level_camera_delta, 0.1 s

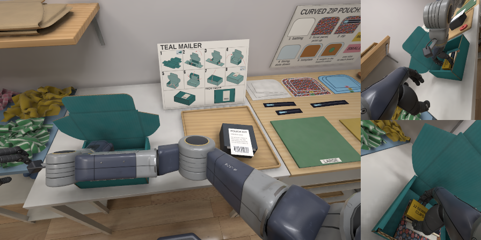R -276 550 280, 2 100 2, -8 -2 100, 40, tips 15 17 124, 24 72 125, 6 72 125, -10 42 56, -22 42 51. L -455 436 199, 5 93 37, -57 33 -75, 48, tips 15 -15 124, 24 -78 126, 7 -78 125, -10 -41 66, -21 -39 59. Base. Head -7 49. Camera 1412, 0 75 66, 100 0 0

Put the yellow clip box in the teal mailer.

R500506500500500500486t501518497i499491498m500492498r500499501l500500500 L500500500500500500501t500500500i500500500m500501500r500500500l500500500 B500500500 E501500
